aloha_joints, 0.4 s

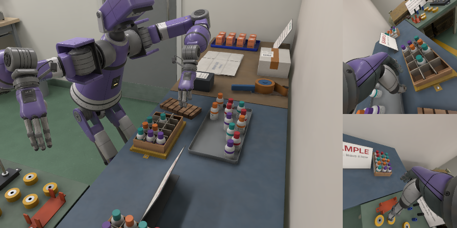R joints 124 112 -67 115 -100 86 -150, 330 -539 274, 0 0 -100, 86 -50 0, 96, tips 15 -12 123, 21 106 124, 4 106 125, -13 107 122. L joints 140 48 -115 125 88 -38 10, 428 49 134, 4 1 -100, -38 92 -1, 37, tips 14 -21 125, 24 -73 126, 6 -72 125, -10 -41 63. Torso joints 407. Base. Camera 1017 -839 741, -51 68 -53, 81 59 -2
[2.436, 0.844, -2.012, 2.190, 1.542, -0.658, 0.167, 0.39, 0.014, -0.021, 0.125, 0.024, -0.073, 0.126, 0.006, -0.072, 0.125, -0.010, -0.041, 0.063, 2.172, 1.954, -1.163, 2.000, -1.739, 1.501, -2.610, 1.00, 0.015, -0.012, 0.123, 0.021, 0.106, 0.124, 0.004, 0.106, 0.125, -0.013, 0.107, 0.122, 0.407, 0.000, 0.000, 0.000]

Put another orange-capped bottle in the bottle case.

[2.464, 1.021, -2.045, 2.076, 1.571, -0.719, 0.179, 0.38, 0.014, -0.020, 0.125, 0.024, -0.073, 0.126, 0.006, -0.073, 0.125, -0.010, -0.040, 0.066, 2.173, 1.952, -1.158, 1.997, -1.738, 1.506, -2.611, 1.00, 0.015, -0.012, 0.123, 0.021, 0.106, 0.124, 0.004, 0.106, 0.125, -0.013, 0.107, 0.122, 0.406, 0.000, 0.000, 0.000]
